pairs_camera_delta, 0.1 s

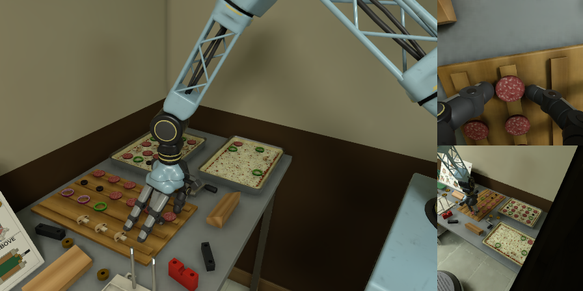R -142 192 908, -8 88 46, -60 32 -73, 40, tips 0 -33 176, 30 125 157, 0 30 178, -30 121 161. Camera 1515, 8 -88 -46

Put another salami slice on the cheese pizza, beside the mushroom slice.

position x=+0 y=+1 z=+1 rotation rx=-0.1 ry=+0.0 rz=+0.0 grip=-19 thumb thumb_x=+0 thumb_y=+5 thumb_z=+0 index index_x=+0 index_y=-1 index_z=+1 middle middle_x=+0 middle_y=-5 middle_z=+0 ring ring_x=+0 ring_y=+4 ring_z=-4
